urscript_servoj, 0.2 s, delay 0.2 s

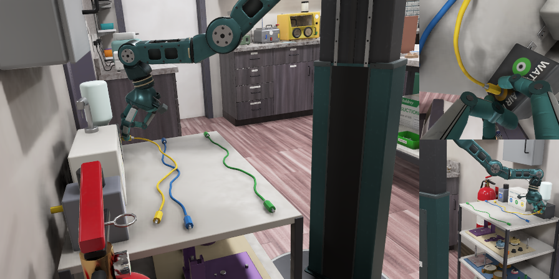R joints 52 42 49 -6 -103 -28, 432 -427 47, 40 -19 -89, 81 -38 45, 35, tips 0 30 106, 22 13 149, -19 11 150. Torso joints 752. Base. Camera 897 447 350, -63 -70 -33, -73 68 -7
servoj([0.9156, 0.7355, 0.8490, -0.1109, -1.7902, -0.4894])
rq_move(195)
set_thumb([0.000, 0.030, 0.106])
set_index([0.022, 0.013, 0.149])
set_middle([-0.019, 0.011, 0.150])
set_torso([0.752])
set_base([0.000, 0.000, 0.0000])

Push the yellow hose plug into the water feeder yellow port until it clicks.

servoj([0.9249, 0.6862, 0.9287, -0.0961, -1.8012, -0.4822])
set_index([0.020, 0.012, 0.152])
set_middle([-0.020, 0.012, 0.152])
set_base([0.000, 0.000, -0.0006])
